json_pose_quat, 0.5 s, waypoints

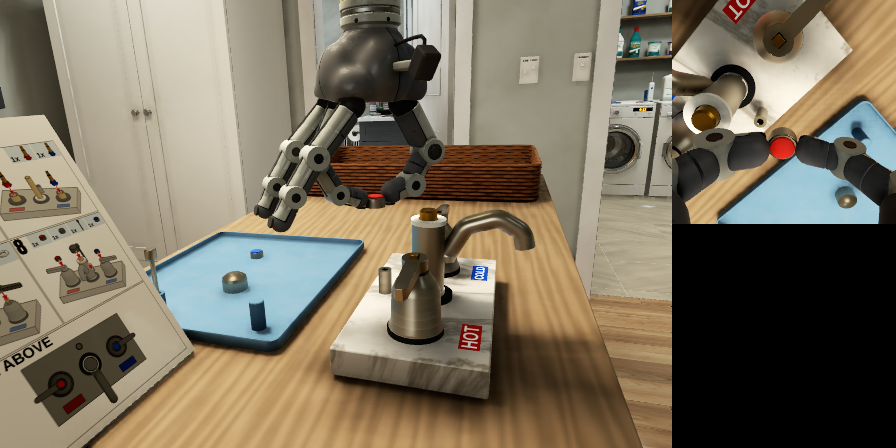R 509 74 995, 0 3 -100, 66 75 2, 18, tips 0 -22 158, 30 114 166, 0 18 160, -30 113 166. Base. Camera 327 537 1117, 43 -86 -28, -90 -43 -5
{"arm": {"position": [0.509, 0.074, 0.995], "rotation": [0.006, -0.354, -0.935, -0.013], "gripper": 0.018, "thumb": [0.000, -0.022, 0.158], "index": [0.030, 0.114, 0.166], "middle": [0.000, 0.018, 0.160], "ring": [-0.030, 0.113, 0.166]}, "base": [0.000, 0.000, 0.000]}

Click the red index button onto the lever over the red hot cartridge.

{"arm": {"position": [0.454, 0.115, 0.976], "rotation": [0.019, -0.352, -0.936, -0.009], "gripper": 0.014, "thumb": [0.000, -0.021, 0.157], "middle": [0.000, 0.016, 0.159], "ring": [-0.030, 0.113, 0.165]}}
